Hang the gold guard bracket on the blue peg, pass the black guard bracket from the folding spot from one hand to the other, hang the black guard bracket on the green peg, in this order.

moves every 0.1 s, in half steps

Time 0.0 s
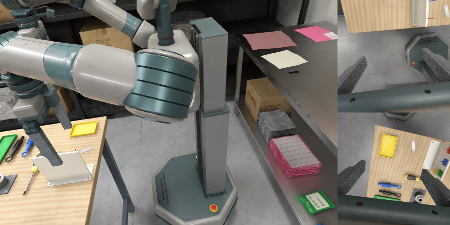C539 R372599450500600500514500401128e393546531 L414609357500600500485500599128e492549323

R502498502 L502498502
B499499502
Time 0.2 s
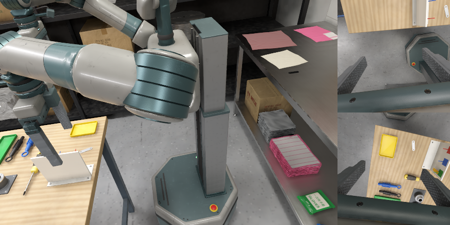C539 R372599450500600500514500401128e393546531 L414609357500600500485500599128e492549323

B497495508
B493489516
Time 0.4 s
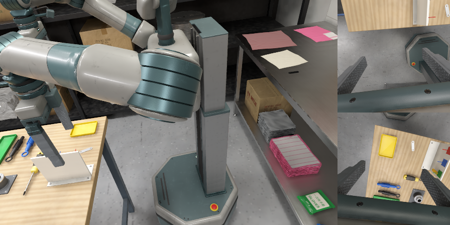C539 R373599449500600500516500401128e392546531 L416610356500600500484500599128e494549324

B490483524
L506494508 B487478532
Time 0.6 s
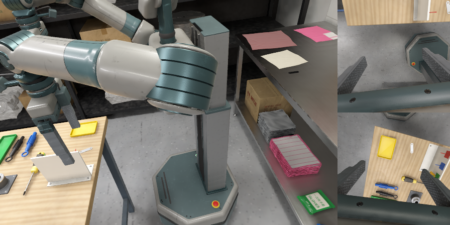C539 R376599448500600500520500402128e392546531 L423610358500600500480500598128e501549328

B484473540
B481469547
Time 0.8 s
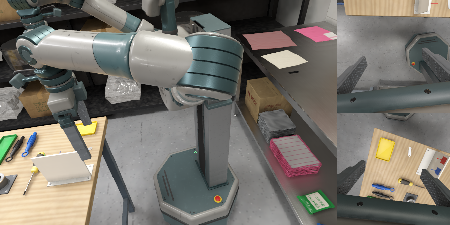C539 R381599447500600500526500404128e391546531 L433609360500600500474500596128e512549334

B479464553
B477460559
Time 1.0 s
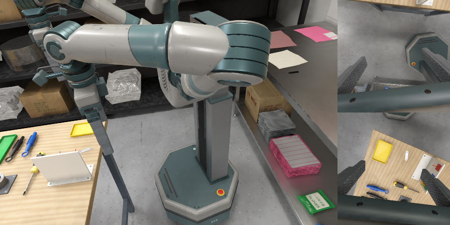C539 R387599445500600500534500406128e390546530 L447610363500600500466500594128e526549343

B475456565
B473453569
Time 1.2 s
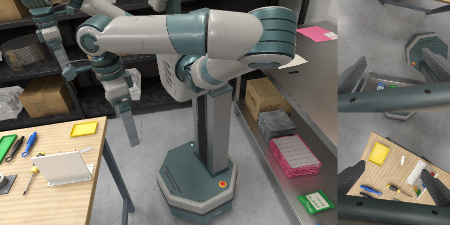C539 R394599444500600500544500410128e389546529 L462610369500600500456500590128e542549356

B471449573
B470447577
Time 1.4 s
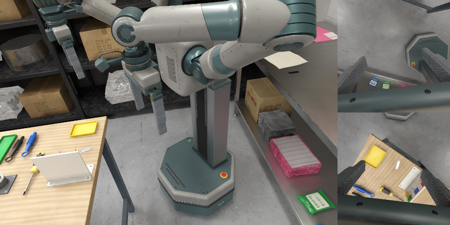C539 R403599445500600500553500415128e388546528 L479610377500600500446500584128e559549373

B470445581
B470444582
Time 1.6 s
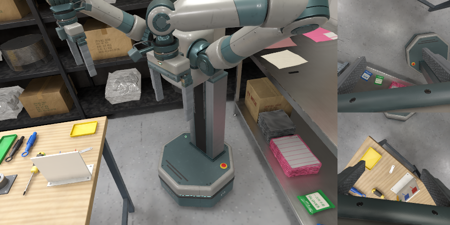C539 R412599446500600500563500423128e387546526 L495609388500600500436500577128e575549394

B469443583
R498500504 B469443583
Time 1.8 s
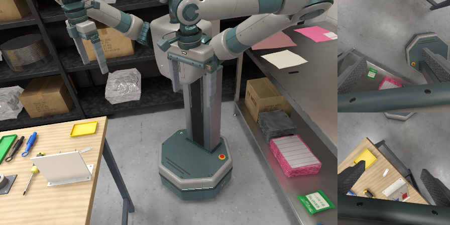C539 R420599447500600500573500431128e386546524 L511610401500600500427500568128e589549417

B469443583
B469444581
